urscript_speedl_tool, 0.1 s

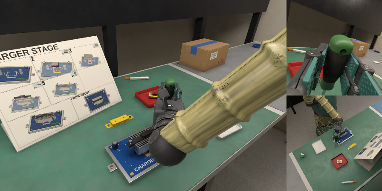R 93 288 517, 13 -5 99, 99 1 -13, 32. Base. Camera 440, 1 51 86, 100 -3 0

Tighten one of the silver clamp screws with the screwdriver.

speedl(in_tool([-0.021, 0.005, -0.060, 0.03, -0.46, 0.04]), a=5)
rq_move(204)
set_base([0.000, 0.000, 0.00])
